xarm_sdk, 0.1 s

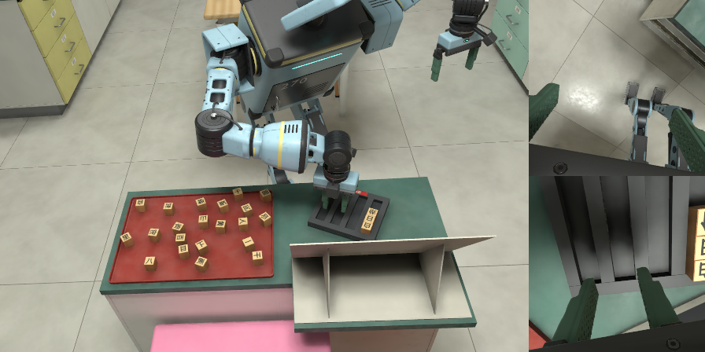R 555 -146 77, 0 0 -100, 68 73 0, 40. L 413 312 281, 0 0 -100, 0 -100 0, 110. Base. Camera 1286 -592 1056, -67 23 -71, 40 91 -8
right.set_servo_cartesian([554.6, -146.0, 77.3, -179.9, 0.1, 137.1])
right.set_gripper_position(309)
left.set_servo_cartesian([413.3, 311.8, 281.4, 179.9, 0.0, 0.1])
left.set_gripper_position(850)
base.move(0.0, 0.0, 0.0)

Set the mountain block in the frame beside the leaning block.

right.set_servo_cartesian([527.9, -201.1, 77.7, -179.6, -0.3, 140.5])
left.set_servo_cartesian([413.3, 311.8, 281.5, 180.0, 0.0, 0.1])
base.move(0.0, -0.2, 0.0)
